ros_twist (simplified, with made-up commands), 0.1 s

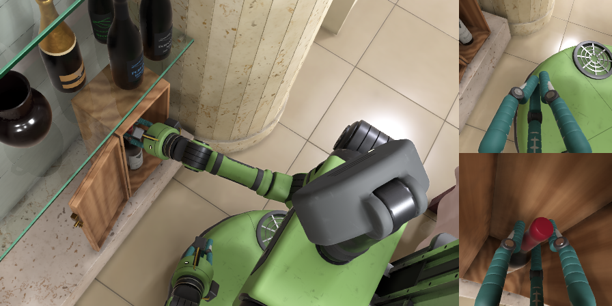R 582 -138 228, 92 0 -40, 35 -50 80, 34. L 244 10 236, 20 -78 -59, -72 -52 45, 12. Camera 178 290 1386, 11 -41 -91, -84 -53 13

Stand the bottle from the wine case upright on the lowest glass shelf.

right_twist: {linear: {x: 0.002, y: 0.001, z: 0.005}, angular: {x: 0.00, y: 0.00, z: 0.00}}
right_gripper: {position: 0.000}
left_twist: {linear: {x: 0.002, y: -0.001, z: -0.003}, angular: {x: 0.00, y: 0.00, z: 0.00}}
left_gripper: {position: 0.010}
